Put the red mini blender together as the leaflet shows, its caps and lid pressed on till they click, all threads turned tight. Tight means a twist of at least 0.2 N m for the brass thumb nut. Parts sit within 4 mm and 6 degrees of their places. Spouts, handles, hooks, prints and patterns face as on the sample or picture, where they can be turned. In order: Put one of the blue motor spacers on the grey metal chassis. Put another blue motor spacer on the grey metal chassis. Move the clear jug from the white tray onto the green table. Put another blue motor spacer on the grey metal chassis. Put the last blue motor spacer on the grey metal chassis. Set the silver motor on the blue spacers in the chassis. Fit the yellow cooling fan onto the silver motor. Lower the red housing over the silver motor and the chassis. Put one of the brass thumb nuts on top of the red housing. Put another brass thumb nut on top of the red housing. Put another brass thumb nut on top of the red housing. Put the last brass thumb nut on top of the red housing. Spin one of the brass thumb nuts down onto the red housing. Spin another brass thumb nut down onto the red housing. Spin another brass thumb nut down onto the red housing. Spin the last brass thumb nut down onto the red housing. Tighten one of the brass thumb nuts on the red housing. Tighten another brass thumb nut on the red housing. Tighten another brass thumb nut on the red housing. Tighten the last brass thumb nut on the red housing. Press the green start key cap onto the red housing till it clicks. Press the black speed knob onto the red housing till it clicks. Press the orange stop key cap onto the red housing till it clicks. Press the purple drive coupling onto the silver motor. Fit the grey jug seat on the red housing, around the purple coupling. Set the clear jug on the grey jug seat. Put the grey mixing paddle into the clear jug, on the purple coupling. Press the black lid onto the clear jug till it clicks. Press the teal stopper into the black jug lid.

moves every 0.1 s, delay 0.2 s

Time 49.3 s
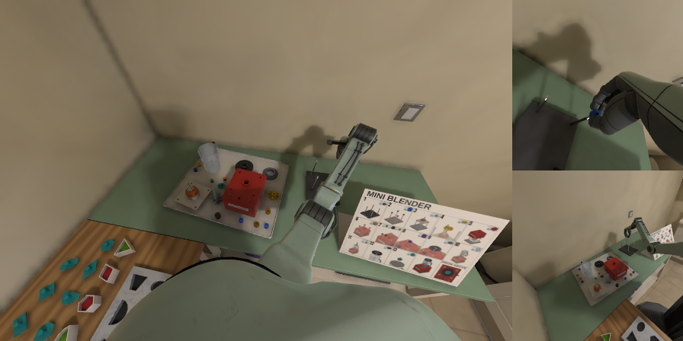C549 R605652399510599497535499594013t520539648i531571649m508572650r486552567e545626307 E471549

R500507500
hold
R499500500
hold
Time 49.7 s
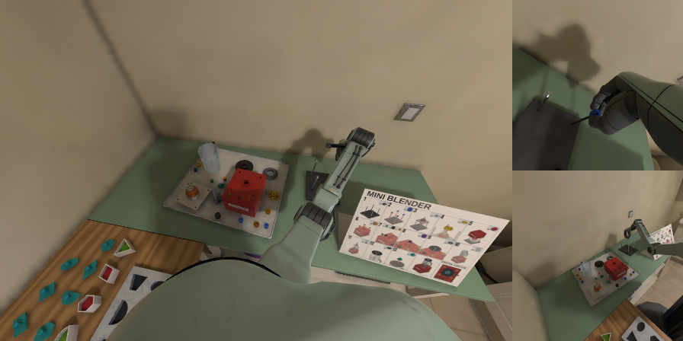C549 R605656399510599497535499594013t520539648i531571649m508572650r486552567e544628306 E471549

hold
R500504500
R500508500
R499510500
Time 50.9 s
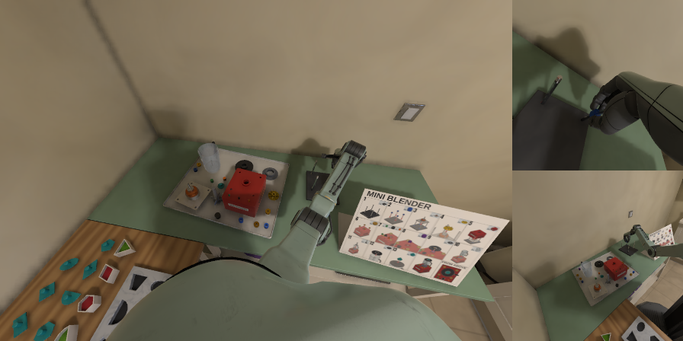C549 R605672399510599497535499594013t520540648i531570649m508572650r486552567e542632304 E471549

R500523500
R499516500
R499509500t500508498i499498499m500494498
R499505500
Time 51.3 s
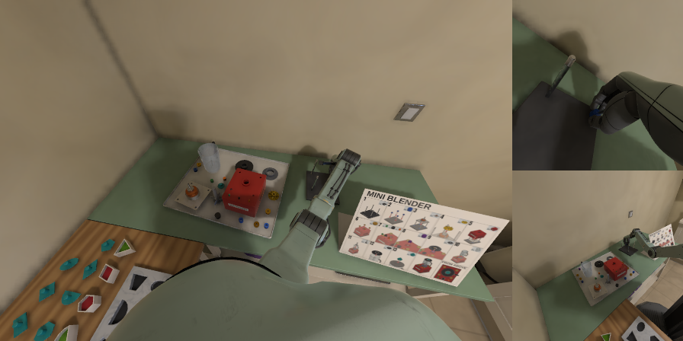C549 R605682399510599497535499594012t520540649i531570650m508572650r486552567e541633303 E471549

hold
Rt501510497i500497499
Rt501511497i500496499m499493497
Rt501509498i500497500m499494498
Rt500503499i499499500m500498499
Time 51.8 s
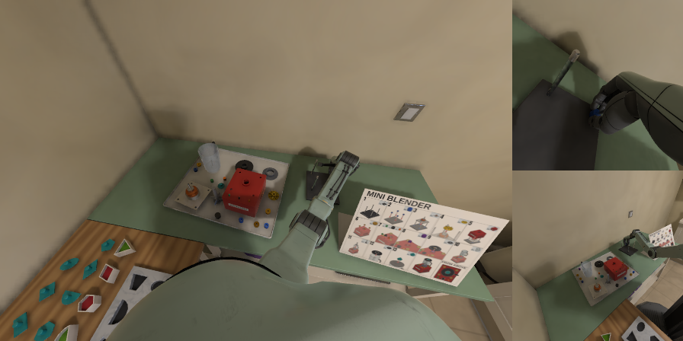C549 R605684400510599497535499594013t520540649i530571649m508573650r486552567e541634303 E471549

Rt500499500i499501500m501500500
Rm501501500
Rt500499500i500502500m500501500
Rm500501500
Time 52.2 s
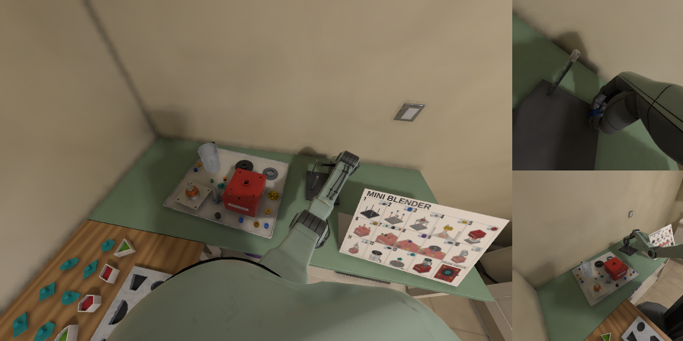C549 R605684400510599497535499594015t519538649i530571650m508573650r486552567e541634303 E471549

R500501499t500497500i500503500m500503500
Rt500496500i500505500m500506500r500499503
Rm500504500r500499506
Ri501503500r500499506
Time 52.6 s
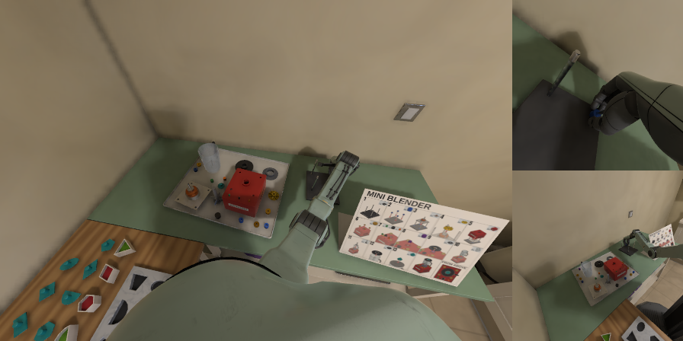C549 R605684400510599497535499594018t519537649i530573650m509575650r486552567e541634303 E471549

Rr500499506
R500499499i500501501r500499505
R500497500r500498505
R500497500i500501500
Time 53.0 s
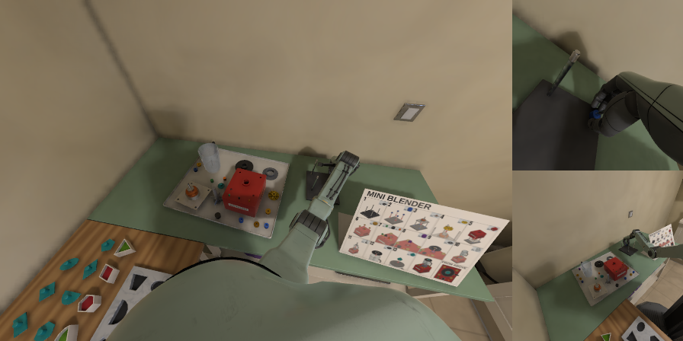C549 R605684400510599497535499594026t519534649i531578650m509579650r486550574e541634303 E471549

hold
hold
hold
R500487500
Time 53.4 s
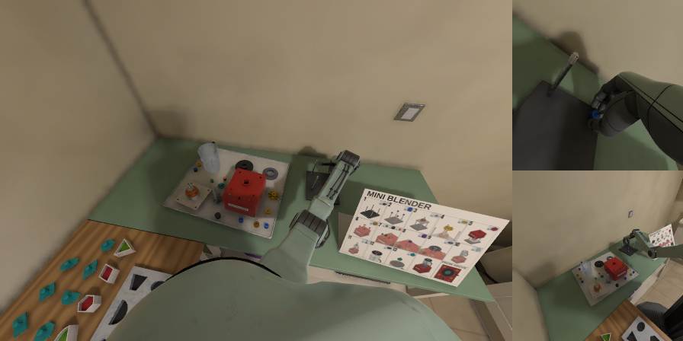C549 R605683399510599497535499594026t519534649i531579650m509579650r486548579e541634303 E471549

R500472500
R500458500
R500450499
R500445500
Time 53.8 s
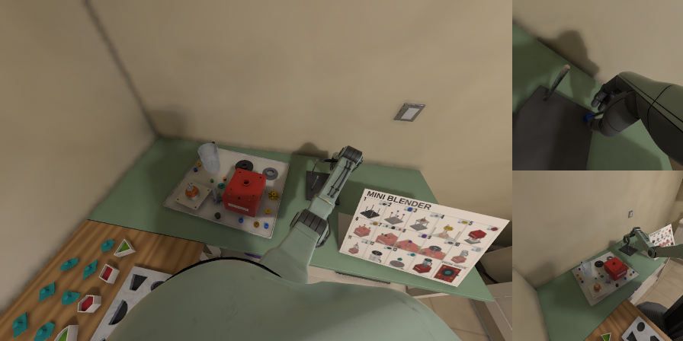C549 R605672399510599498535499594026t519534649i531579650m509579650r486548579e542633304 E471549

R499446500
R497446498500499501500
R491449494500498501500
R479463484499495501500
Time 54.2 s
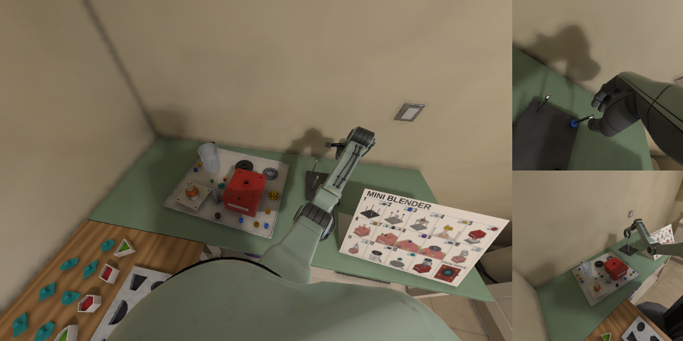C549 R605652399510599498535498594026t519534649i531579650m509579650r486548579e544628306 E471549

R467481475499493502500
R460500471499491502500
R458513470499491502500
R458520470499491502500
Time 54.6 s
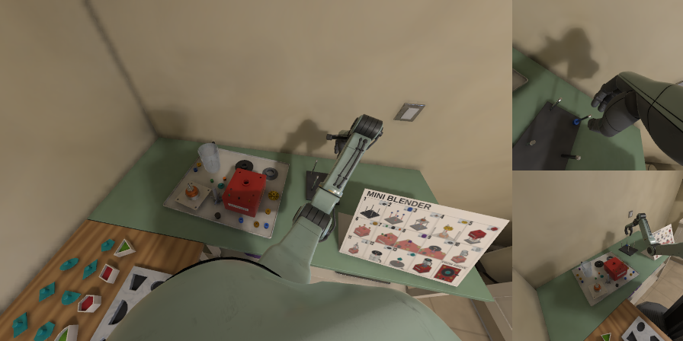C549 R594638391509600499528498596026t519534649i531579650m509579650r486548579e544629306 E471549

R459521470499491502500
R459520470498490502500
R458520470498490503500
R458520470498491503500
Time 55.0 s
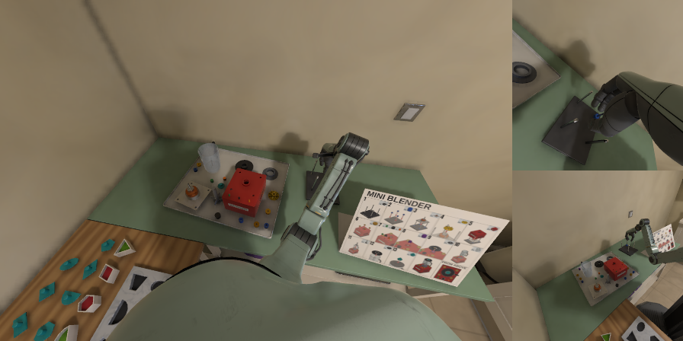C549 R576646378508600500514499599026t519534649i531579650m509579650r486548579e535643296 E471549

R458520470498491502500
R458520470499490502500
R459520469499490502500
R459520469498491503500
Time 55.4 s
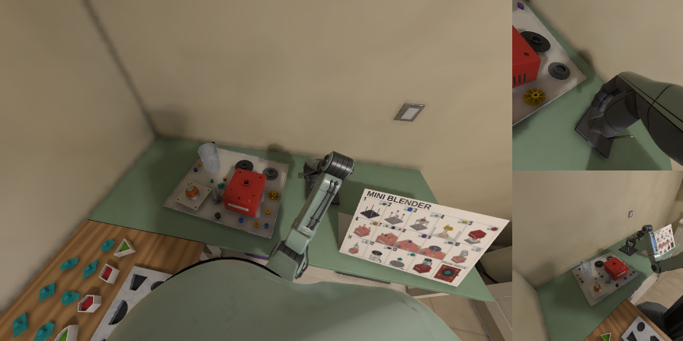C549 R558654365506600499500501600026t519534649i531579650m509579650r486548579e525654285 E471549

R458520470498491503500
R458520470498491502500
R458520470499491502500
R458520470499491502500
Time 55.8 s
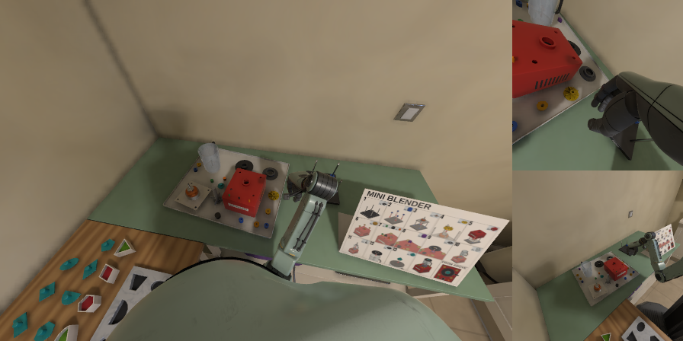C549 R540663351504600499487502599026t519534649i531579650m509579650r486548579e514662272 E471549

R459520470498491502500
R460520470498490502500
R462520472499491502500
R472520480499494501500
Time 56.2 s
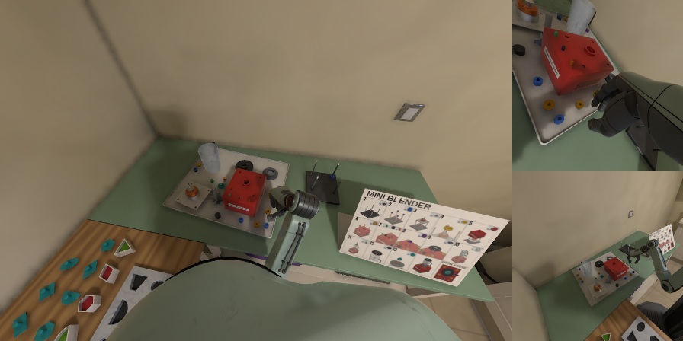C549 R522671338503600498473503596026t519534649i531579650m509579650r486548579e503667256 E471549

R485519489499497501500
R494513496
hold
hold
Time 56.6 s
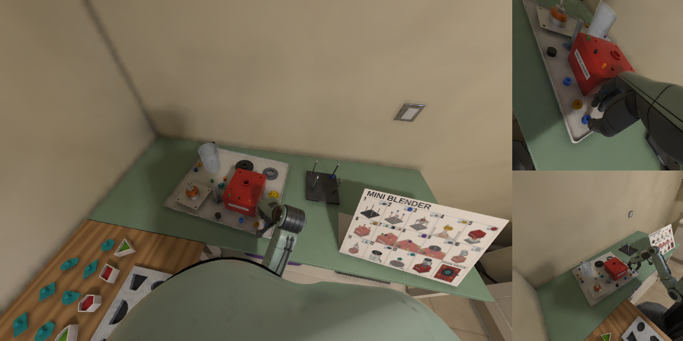C549 R512679331502600497466504594026t519534649i531579650m509579650r486548579e495669242 E471549

hold
R502506498
R503513496
R502515497
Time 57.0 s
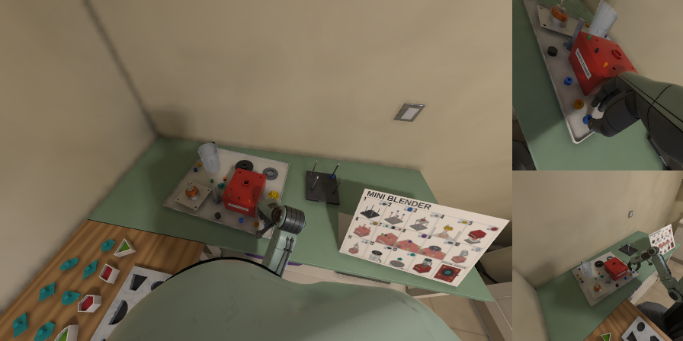C549 R512680330501600497466504594026t519534649i531579650m509579650r486548579e495669241 E471549

R500514499501499500500
R500512500
R500509500500500500500
R500505500
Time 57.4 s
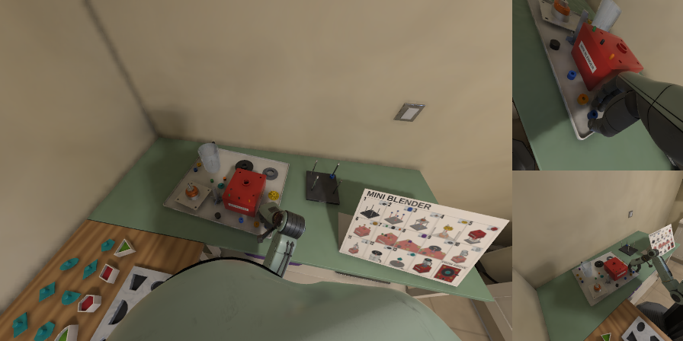C549 R512686329501600497465503594026t519534649i531579650m509579650r486548579e493669238 E471549

R500502500
hold
hold
Rt500502500i500498500m500497500
Rt500506500i500495500m500494500
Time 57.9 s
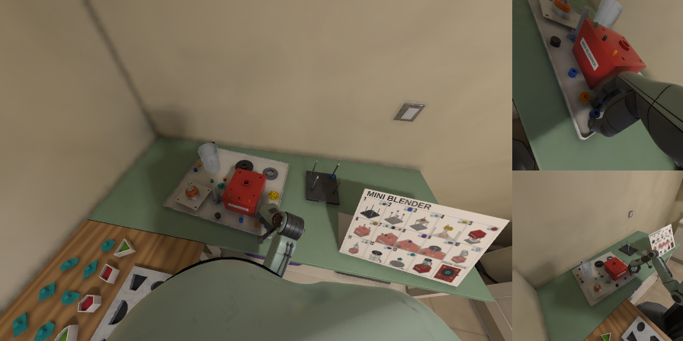C549 R512688329501600497465503594026t519534649i531579650m509579650r486548579e492669236 E471549

Ri500495500m500494500
Rt500505500i500495500m500494500
Rt500505500i500495500m500495500
Rt500501500i500499500m500498499
Rt501506498i499498499m499497498r500500499
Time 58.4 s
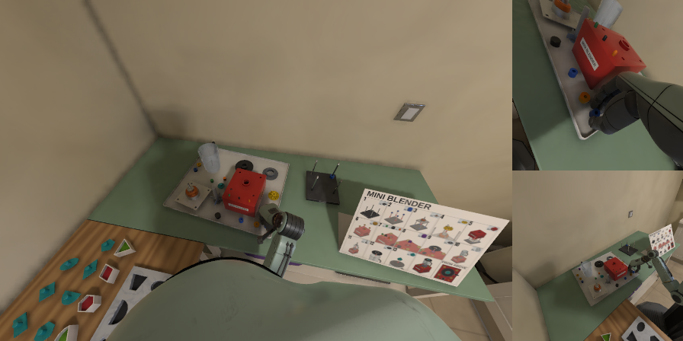C549 R512688329501600497465503594016t519539649i531574650m509573651r486548579e492669236 E471549

Rt501511496i499497498m499495497r500500497
Rt501514495i499495498m499494497r500500496
Rt501512496
R500499500t500511497i499494498m500493497r500500497
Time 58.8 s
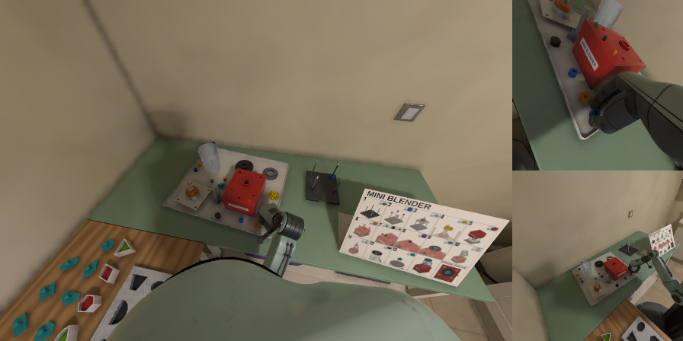C549 R512688329501600497465503594013t520540649i531573650m508572650r486548578e492669236 E471549

R500494500t500506498i499496499m500495498r500500497
R500488500r500501497
R500483500r500501497
R500482500t499508498r500501497
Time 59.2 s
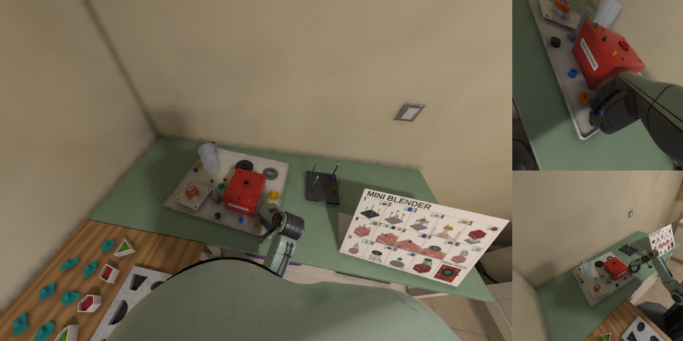C549 R512687329501600497465503594012t520541648i531572650m508571650r486548573e493669238 E471549

R500489500
Rr500501497
hold
hold
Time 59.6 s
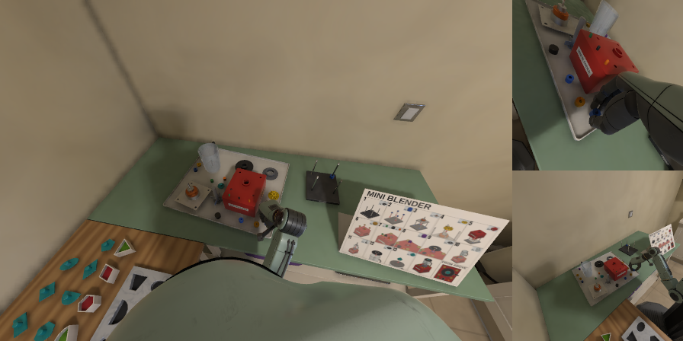C549 R512681329501600497465503594012t519541648i530572650m508571650r486550570e494669240 E471549

R508495509500502500500r500501499
R517490519500505500500
R526486529500508500500
R532484535500510500500
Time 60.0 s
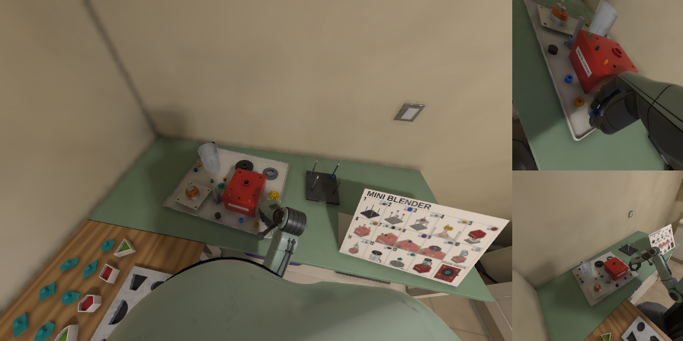C549 R514680331501600497466503594012t519541648i530572650m508571650r486551568e495669242 E471549

R534482538500511500500
R534482538500511500500t500509498i499496499
R533482538500510500500t500510497i499495499m500495498
R534482537501510499500t500512497m500494498
